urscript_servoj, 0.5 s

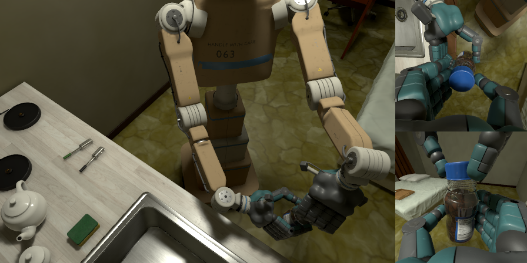R joints 41 0 44 86 -61 1, 678 97 88, 29 94 -19, 95 -31 -8, 68, tips 0 -48 180, 43 46 184, 14 46 184, -14 46 184, -43 46 184. L joints 68 9 46 -157 109 154, 694 115 193, -1 -14 -99, -74 67 -9, 56, tips 0 44 180, 43 -37 183, 14 -37 183, -14 -37 183, -43 -37 183. Torso joints 638. Camera 964 -289 1027, -60 9 -80, 16 99 -1
servoj([0.7109, -0.0037, 0.7617, 1.4959, -1.0648, 0.0235]) # right
rq_move(144) # right
set_thumb([0.000, -0.048, 0.180]) # right
set_index([0.043, 0.046, 0.184]) # right
set_middle([0.014, 0.046, 0.184]) # right
set_ring([-0.014, 0.046, 0.184]) # right
set_little([-0.043, 0.046, 0.184]) # right
servoj([1.1938, 0.1510, 0.8018, -2.7399, 1.9084, 2.6878]) # left
rq_move(164) # left
set_thumb([0.000, 0.044, 0.180]) # left
set_index([0.043, -0.037, 0.183]) # left
set_middle([0.014, -0.037, 0.183]) # left
set_ring([-0.014, -0.037, 0.183]) # left
set_little([-0.043, -0.037, 0.183]) # left
set_torso([0.638])

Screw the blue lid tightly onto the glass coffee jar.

servoj([0.7501, 0.0078, 0.7114, 1.5257, -1.0627, -0.0854]) # right
rq_move(168) # right
set_thumb([0.000, -0.023, 0.174]) # right
set_index([0.043, 0.033, 0.182]) # right
set_middle([0.014, 0.033, 0.182]) # right
set_ring([-0.014, 0.034, 0.182]) # right
set_little([-0.043, 0.033, 0.182]) # right
servoj([1.1927, 0.1507, 0.8059, -2.7405, 1.9054, 2.6883]) # left
rq_move(188) # left
set_thumb([0.000, 0.019, 0.173]) # left
set_index([0.043, -0.026, 0.181]) # left
set_middle([0.014, -0.024, 0.180]) # left
set_ring([-0.014, -0.026, 0.181]) # left
set_little([-0.043, -0.027, 0.181]) # left
